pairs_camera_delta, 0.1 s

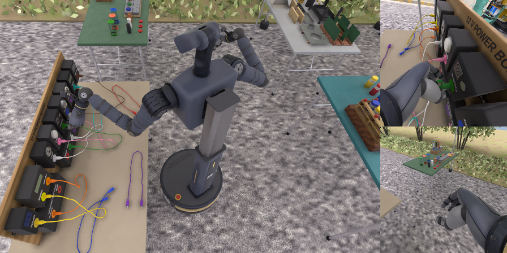R 141 -529 1515, -56 58 59, -28 -80 53, 13, tips 15 27 124, 16 67 126, 6 43 74, -10 40 66, -22 39 60. L -685 -7 1256, -72 37 58, -16 -91 38, 12, tips 14 -28 124, 15 -68 126, 7 -44 66, -10 -42 59, -22 -41 53. Base. Camera 2057, 6 -56 -82

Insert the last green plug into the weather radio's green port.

R: position x=+0 y=+0 z=+0 grip=-1 thumb thumb_x=+0 thumb_y=+0 thumb_z=+0 index index_x=+0 index_y=+0 index_z=-1 middle middle_x=+0 middle_y=+0 middle_z=+0 ring ring_x=+0 ring_y=+0 ring_z=+0 little little_x=+0 little_y=+0 little_z=+0 | L: position x=+4 y=-2 z=-2 grip=+3 thumb thumb_x=+1 thumb_y=+2 thumb_z=+0 index index_x=+0 index_y=+0 index_z=+0 middle middle_x=+0 middle_y=+0 middle_z=+5 ring ring_x=+0 ring_y=+1 ring_z=+5 little little_x=+0 little_y=+0 little_z=+3 | base forward=+0 left=+0 turn_left=+0.0
